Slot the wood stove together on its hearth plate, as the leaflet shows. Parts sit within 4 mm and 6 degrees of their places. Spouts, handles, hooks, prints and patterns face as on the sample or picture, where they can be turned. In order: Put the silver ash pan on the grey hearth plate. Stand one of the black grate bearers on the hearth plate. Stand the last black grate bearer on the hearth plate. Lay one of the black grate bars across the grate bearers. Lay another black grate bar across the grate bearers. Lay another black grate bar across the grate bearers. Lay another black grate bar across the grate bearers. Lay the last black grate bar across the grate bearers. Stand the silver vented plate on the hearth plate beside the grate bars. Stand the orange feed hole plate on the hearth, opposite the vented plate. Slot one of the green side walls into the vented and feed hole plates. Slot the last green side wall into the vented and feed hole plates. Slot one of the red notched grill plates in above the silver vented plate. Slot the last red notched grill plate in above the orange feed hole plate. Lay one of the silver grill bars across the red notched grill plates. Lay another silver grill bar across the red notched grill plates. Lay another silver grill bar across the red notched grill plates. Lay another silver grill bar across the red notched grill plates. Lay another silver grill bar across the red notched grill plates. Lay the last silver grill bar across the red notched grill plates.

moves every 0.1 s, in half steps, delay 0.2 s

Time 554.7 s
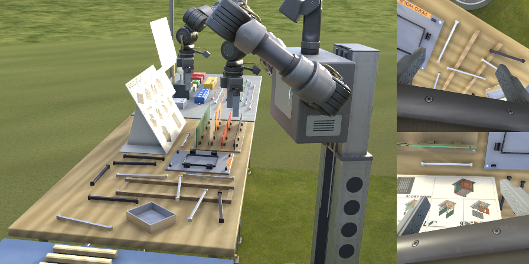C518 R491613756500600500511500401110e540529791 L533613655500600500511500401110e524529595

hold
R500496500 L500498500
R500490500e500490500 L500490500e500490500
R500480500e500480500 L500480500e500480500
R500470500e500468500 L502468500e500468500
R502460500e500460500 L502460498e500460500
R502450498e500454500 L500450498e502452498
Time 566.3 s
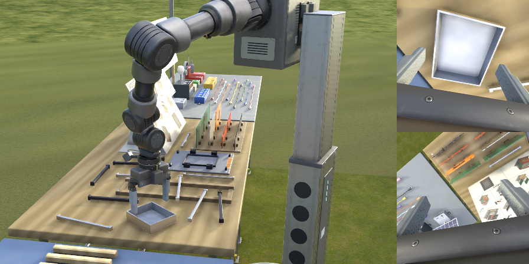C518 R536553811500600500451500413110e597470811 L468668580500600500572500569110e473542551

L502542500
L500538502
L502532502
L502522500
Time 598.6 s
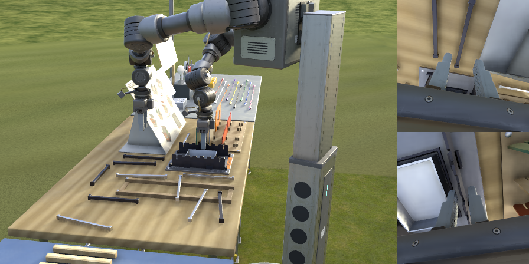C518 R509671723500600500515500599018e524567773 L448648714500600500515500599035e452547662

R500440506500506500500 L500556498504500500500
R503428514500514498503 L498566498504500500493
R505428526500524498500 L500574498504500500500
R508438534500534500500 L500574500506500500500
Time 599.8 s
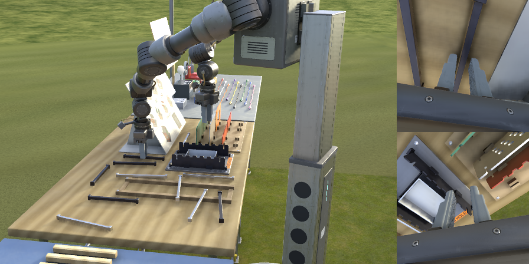C518 R513646738500600500564500577024e528552790 L448679714501600509515491598021e463568664

R510498540500540500500
R510498540500540500503
R510498542500540500500
R508498540500540500505
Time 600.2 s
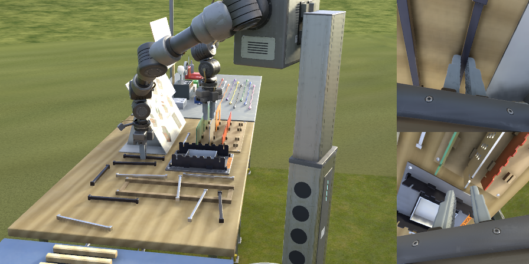C518 R514645746500600500583500556024e534551797 L447680714501599510515490598010e463569664

R508498540500540500500
R508498540500538498500
R510498540500540498500
R510498540500540500500e527490525
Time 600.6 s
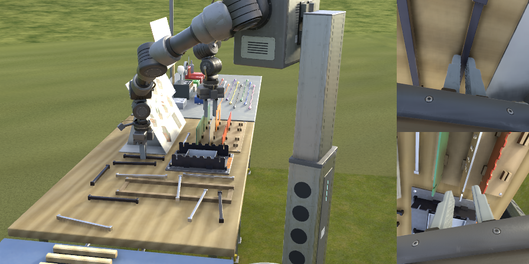C518 R516645754500600500595500531029e540551803 L447680714501599510515490598009e463569663

R510498540500540500500
R508498540500540500503
R508498538500538500500
R508498532502532500500
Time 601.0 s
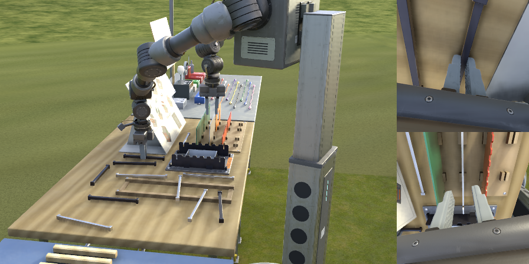C518 R518644762500600499600500503029e546549809 L447680714501599510515490598009e463569663

R503498518502520500500
R500500506
R500500500500500500500
hold
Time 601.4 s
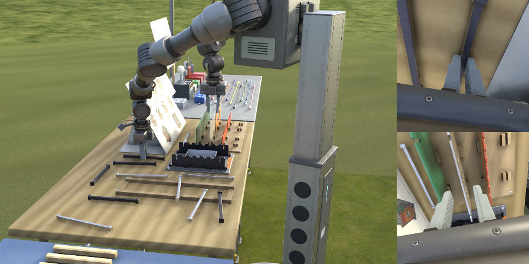C518 R519644768500600500599500484032e551549812 L447680714501599510515490598009e463569663

hold
hold
hold
L500482500
L500462500
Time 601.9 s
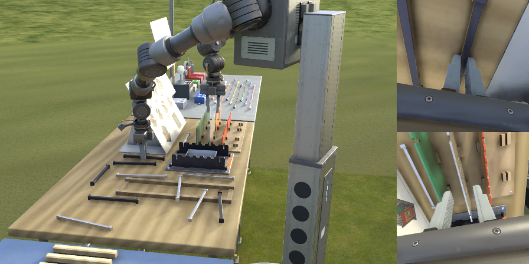C518 R519644768500600500599500484032e551549812 L448680714501599510515490598009e463569663

L498438502
L500426500e461444478
L500418500e461438480
L500418498
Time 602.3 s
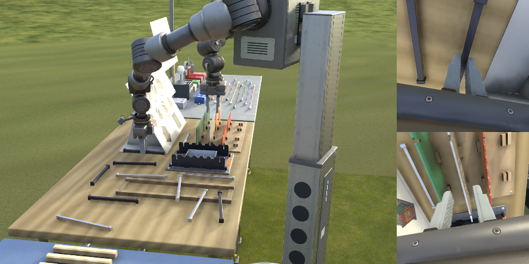C518 R519644768500600500599500484032e551549812 L447671714501599510515490598009e459565661

L500420500
L502418500
L502416500500498500500
L506412500500494500500
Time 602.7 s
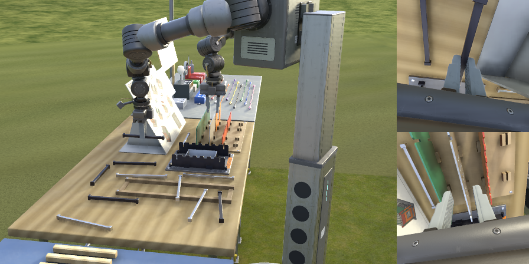C518 R519644768500600500599500484032e551549812 L447655714501599510515490598009e452553656

L510414497500490500500
L518420497500484498500
L526446495498474498500
L534476494498466500500e498490500
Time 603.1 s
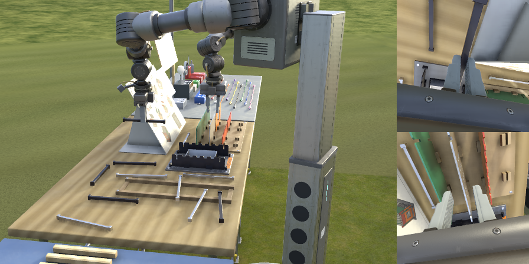C518 R519644768500600500599500484032e551549812 L449638713500599510510490599009e447543652

L538504494496462500500e504508508
L538518494496462498500e509522514
L540526494496462498500e511530511
L542530494498462500500e511532509
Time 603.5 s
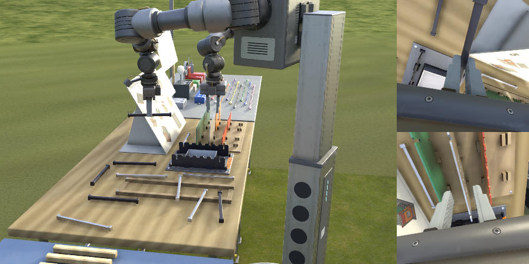C518 R519644768500600500599500484032e551549812 L455634712498600509487491599009e446540652

L540528494498462500500e511530509
L542528492498460498500e513532511
L540528492498460498500
L540530492498460498500
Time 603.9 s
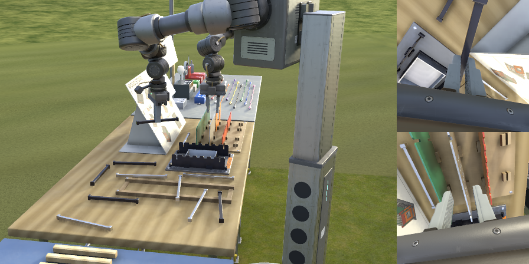C518 R519644768500600500599500484032e551549812 L463640711497600506460493592009e449546654

L542530494498460498500
L540528494498462498500
L542528492498462496500e515520517
L542528492498460496500e513512519
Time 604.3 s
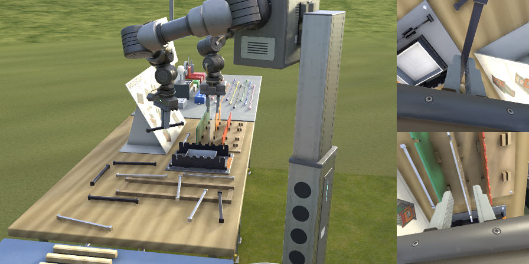C518 R519644768500600500599500484032e551549812 L471646710497600504436495577009e451553656

L540528494498460498500e515516517
L540528494498460498500
L540528494498460496500
L542528492498460496500
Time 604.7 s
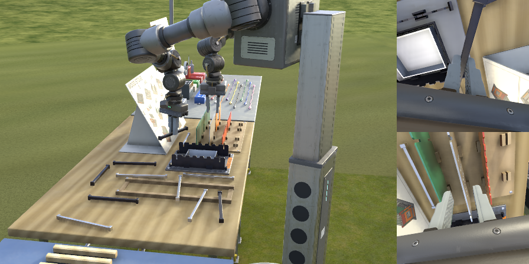C518 R519644768500600500599500484032e551549812 L480652709498600501418498557009e454557659

L542528492500462498500
L540528494500462500500
L536526494500464500500
L530520496500470500500
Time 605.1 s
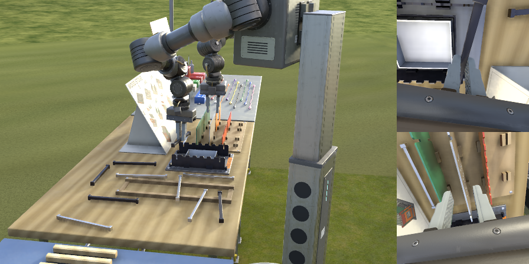C518 R519644768500600500599500484032e551549812 L488658707500600500405500532009e458564660

L518510497500482500500
hold
hold
L500500500
